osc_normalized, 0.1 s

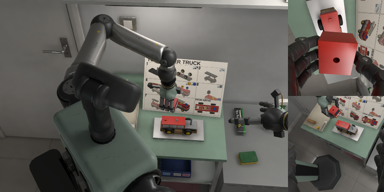R 549 -108 511, -9 78 -61, 97 -8 -24, 126, tips 0 -75 145, 23 74 147, 0 74 147, -23 74 147. L 499 266 237, 15 4 -99, 80 58 14, 47, tips 0 33 145, 23 -31 147, 0 -31 146, -23 -31 147. Base. Camera -109 -486 1443, 34 54 -77, 83 -56 -3

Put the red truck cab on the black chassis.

[0.000, 0.000, 0.000, 0.000, 0.000, 0.000, -1.00, 0.000, 0.000, 0.000, 0.000, 0.000, 0.000, 0.000, 0.000, 0.000, 0.000, 0.000, 0.000, 0.126, -0.083, -0.033, -0.019, 0.055, 0.095, 0.50, 0.000, 0.000, 0.000, 0.000, 0.000, 0.000, 0.000, 0.000, 0.000, 0.000, 0.000, 0.000, 0.000, 0.000, 0.000]
